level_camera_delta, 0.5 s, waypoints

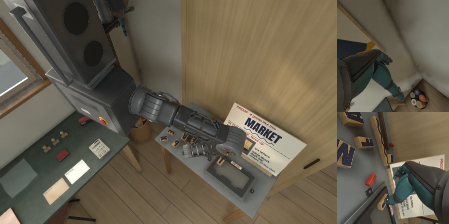R 191 1217 474, 58 78 -22, 35 1 94, 43, tips 15 7 125, 15 86 125, 6 44 74, -10 40 66. L -342 774 1117, 2 100 1, 51 0 -86, 96, tips 15 12 123, 21 -106 124, 4 -106 125, -13 -107 122. Base. Camera 1300, -5 84 54, 100 6 0

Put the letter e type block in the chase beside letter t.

R378490572500423514501t500499500i500500500m500500500r500500500 L500500500 B500500500
